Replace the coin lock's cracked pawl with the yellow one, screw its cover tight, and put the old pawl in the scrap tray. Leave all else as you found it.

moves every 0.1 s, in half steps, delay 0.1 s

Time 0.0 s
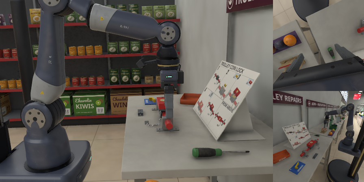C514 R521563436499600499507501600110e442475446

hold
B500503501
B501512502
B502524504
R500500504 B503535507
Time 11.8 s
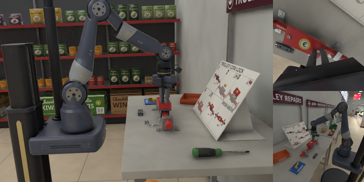C514 R529585537500600500572500431017e460478527

hold
hold
hold
R498500498502492500500
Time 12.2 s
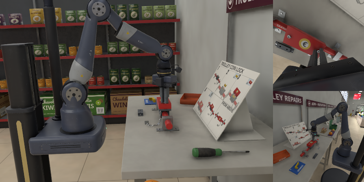C514 R529585537500600499573500431010e459478527

R498500498502452500500
R498500498500406500500
R498500498498388500500
R498500498498384500500
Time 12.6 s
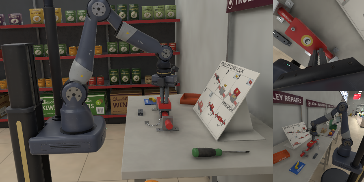C514 R529585537500600500596500473009e459478527

R498500498500382500500
R498500500500382500500
R496500498500384500500
R496500498500382500500
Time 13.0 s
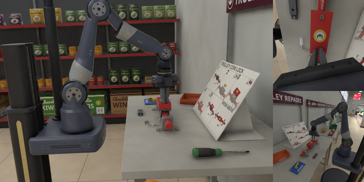C514 R529585537500600500582500557009e459478527

R496500498500382500500
R496500498500382500500
R496500498500384500500
R496500498498384500500
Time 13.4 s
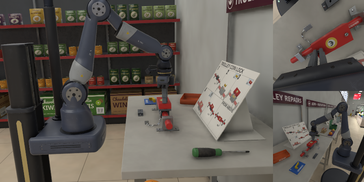C514 R529585537500600501505499600009e459478527

R496500496498384500500
R496500496498380500500
R496500496500382500500
R496500496498384500500
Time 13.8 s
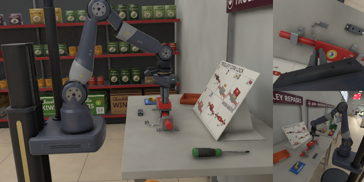C514 R529585538500600501425500566009e459478527

R496500496498384500500
R496500496498382500500
R496500496500382498500
R498500496500384498500
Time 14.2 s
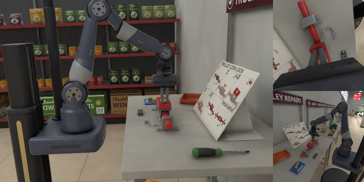C514 R529585538500600501401500483009e459478527

R498500496498382500500
R498500496498388498500
R498500496498432498500
R498500496500478500500
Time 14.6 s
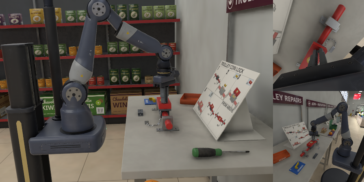C514 R529585538500600500445500417009e459478527

hold
hold
R500500496498550500510
R500500496500600500508
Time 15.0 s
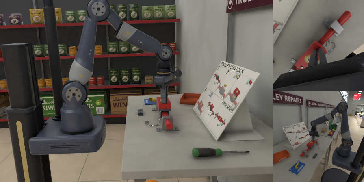C514 R529585538500600500445500417009e459478527

R498500496500618500500
R498500498500618500500
R500498500500616500500
R500498500500616502500
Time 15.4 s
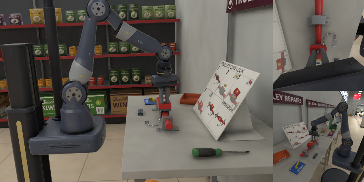C514 R529585537500600500400500490017e459478527

R500498498502616502500
R500500498502618500500
R498500498500620500500
R498500500500620502500
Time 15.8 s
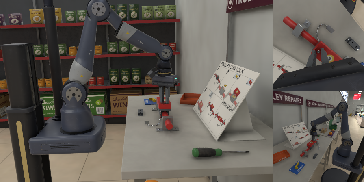C514 R529585537500600500430500571017e459478527

R498498500500616500500
R500498500500618500500
R500500498502618500500
R500500498502618500500
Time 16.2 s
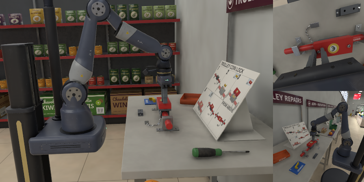C514 R529585537500600500523500597017e459478527

R498500498500620500500
R498498500500616500500
R498498500502614500500
R498498500502618502500
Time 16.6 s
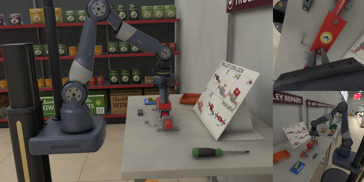C514 R529585537500600500585500553017e459478527

R500500498500618502500
R500500498500616500500
R498500498500616500500
R498500498500608500500
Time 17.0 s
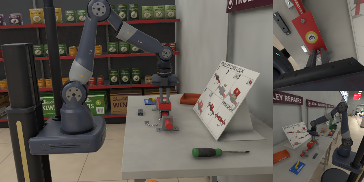C514 R529585537500600500594500466017e459478527

R500500500500568500500
R498498500500522500500
R498498500500504500500
hold
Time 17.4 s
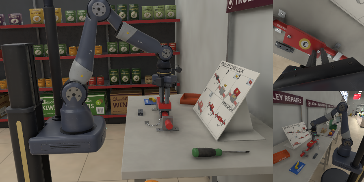C514 R529585537500600500572500431017e459478527

hold
R500500498500500500483
hold
hold
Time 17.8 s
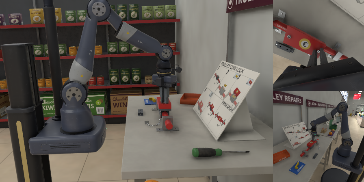C514 R529585537500600500572500431010e460478527

hold
R498498498500490500500
R498498498500450498500
R498498498500408498500
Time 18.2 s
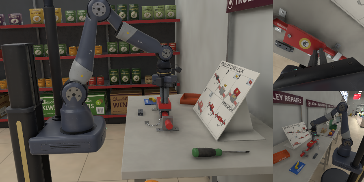C514 R529585537500600500583500444009e459478527

R498498498500386500500
R498498500500382500500
R498498500500382500500
R498498500500382500500
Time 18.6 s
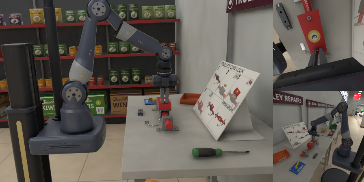C514 R529585537500600500596500528009e459478527

R496498498498384500500
R496498498498384500500
R496498498500380500500
R496498498500382500500
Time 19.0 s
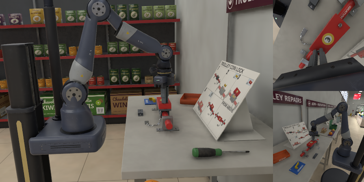C514 R529585537501600500538500593009e459478527

R496498498500384500500
R496498498498384500500
R496498496498380500500
R496498496498382500500
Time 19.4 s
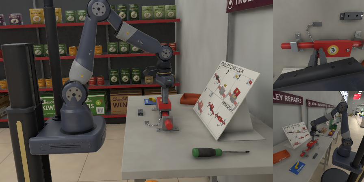C514 R529585538501600501451500587009e459478527

R496498496498384500500
R496498496498382500500
R496498496498382498500
R496498496498384498500
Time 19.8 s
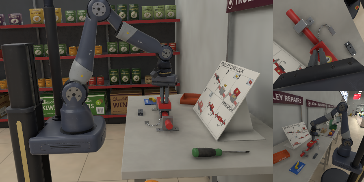C514 R529585538500600501402500517009e459478527

R498498496498382500500
R498498494498384500500
R498498494498380498500
R498498496498382498500
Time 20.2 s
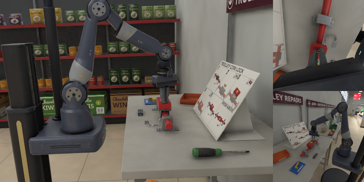C514 R529585538500600501425500433009e459478527

R498498496498384498500
R500498496500390500500
R500498496500434500500
R500498496500476500500
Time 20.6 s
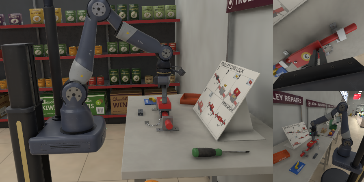C514 R529585538499600501488500401009e459478527

hold
hold
R498500498500500500500
hold
hold
hold
R498500498500500500500
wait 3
R500498498500508500510
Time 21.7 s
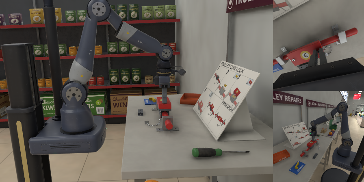C514 R529585538499600501491501400009e459478527

R500498498498548500507
R500498498500590500500
R498500498500612500500
R498500498500614500500
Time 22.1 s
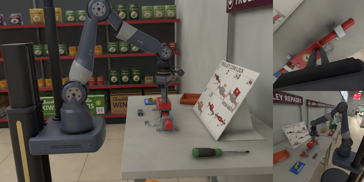C514 R529585537500600500447500415016e459478527

R500498500500616500500
R500498500500620500500
R500500498500620500500
R498500498502618500500
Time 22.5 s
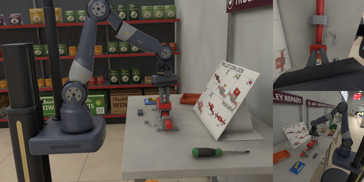C514 R529585537500600500401500489016e459478527

R498498500502616502500
R500498500500618502500
R500500498500616500500
R498500498500618500500
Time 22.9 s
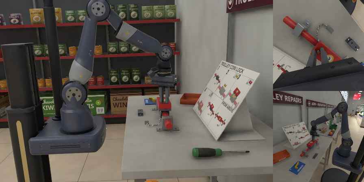C514 R529585537500600500429500570016e459478527

R498498498502618500500
R500500500502618500500
R500500500500616502500
R500498500500618502500
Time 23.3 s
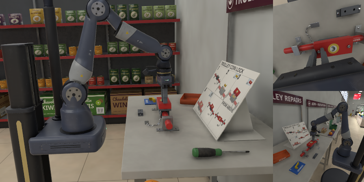C514 R529585537500600500510500599016e459478527

R498498498500618500500
R498500498500616500500
R498500500502618500500
R500500500502616500500
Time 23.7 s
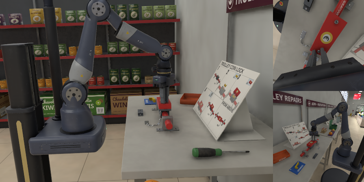C514 R529585537500600500584500554016e459478527

R500498498500618500500
R498498498500616500500
R498498498500618500500
R498500498500610500500
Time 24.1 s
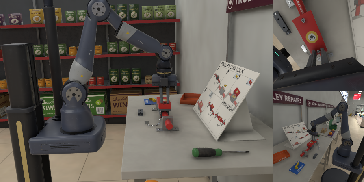C514 R529585537500600500595500467016e459478527

R500500500500570500500
R500500500502528500500
hold
R498498498
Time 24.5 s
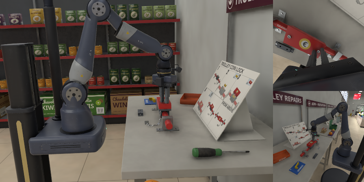C514 R529585537500600500572500431016e459478527

R498498498500498500483
hold
hold
hold
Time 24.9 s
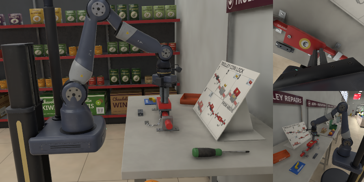C514 R529585537500600500573500431010e459478527

R500500500500496500500
R500500500498468500500
R500500500498434500500
R500500500500406500500
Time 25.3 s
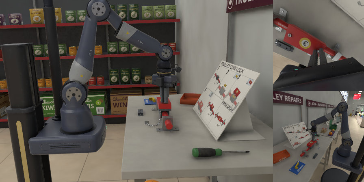C514 R529585537500600499583500444009e460478527

R498500500502390498500
R498500500502384498500
R498500500500384500500
R496500500498382500500
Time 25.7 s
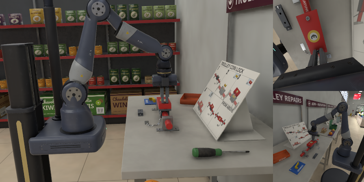C514 R529585537500600500597500524009e459478527

R496500500500382500500
R496500500500382500500
R496500498500382500500
R494498498498384500500
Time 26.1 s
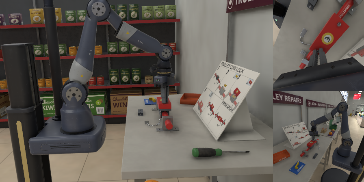C514 R529585537501600500541500591009e459478527

R494498498498384502500
R494498498498384502500
R494498496498382500500
R494498496498380500500
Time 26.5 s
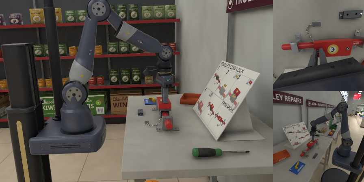C514 R529584538501600500455500589009e459478527

R496498496498384500500
R496498496498382500500
R496498494498382500500
R496498494498380500500
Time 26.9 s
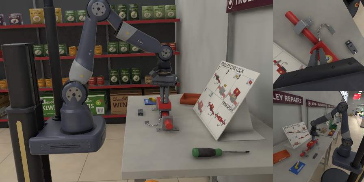C514 R529584538500600501402500521009e459478527

R496498494498382500500
R498498494498396500500
R498498496498412498500
R498496496500446498500
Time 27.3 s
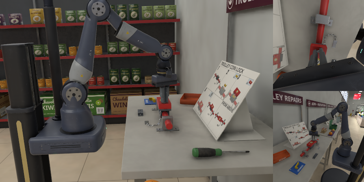C514 R529584538500600500418500442009e459478527

R498492496500480500500
R500486496
R500480496
hold
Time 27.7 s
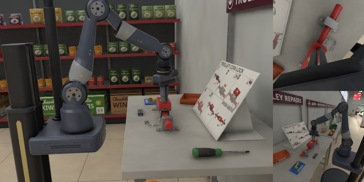C514 R529582537500600500429500430009e458477527

R498494498
hold
hold
R494488504500508500500
R486480514500520500500
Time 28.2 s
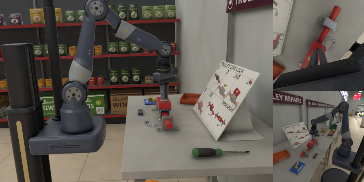C514 R529581537500600500428500431009e457477527

R467484537500548500500
R447494557500578500500
R439498565500590500500
R437500567502594502500
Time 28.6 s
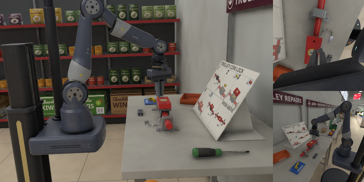C514 R520578547501600499405500468009e449475529

R437500567502596502500
R437502565502594502500
R439510565502592502500
R443520561502586502500
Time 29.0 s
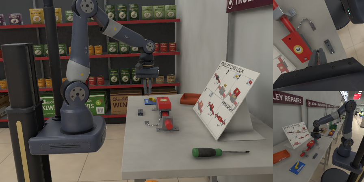C514 R507579562500600499408501538009e443474531

R461542545502562502500
R478564522502534500500
R490576508500516500500
R498574502
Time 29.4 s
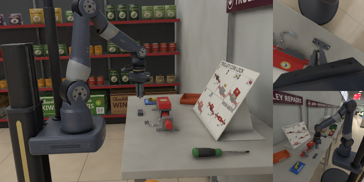C514 R500590571500600500430500571009e448475536

R500562498
R500540498502500500500
R500518498
hold
